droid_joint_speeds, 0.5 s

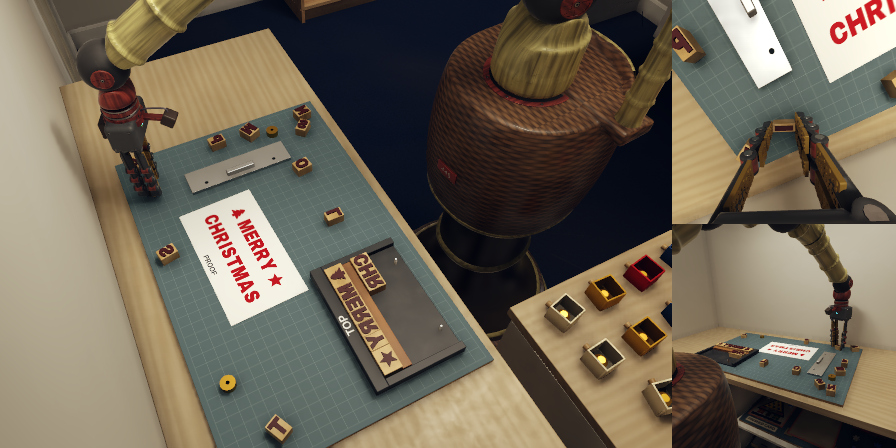R joints 20 54 20 52 0 54 9, 758 -262 44, 0 0 -100, 49 87 0, 33. Torso joints 245. Base. Camera 821 562 887, -31 -51 -80, -86 52 0

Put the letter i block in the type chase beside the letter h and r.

[0.00, -0.01, 0.00, 0.01, 0.00, 0.00, 0.00, 0.78, 0.000, 0.000, 0.000, 0.000]
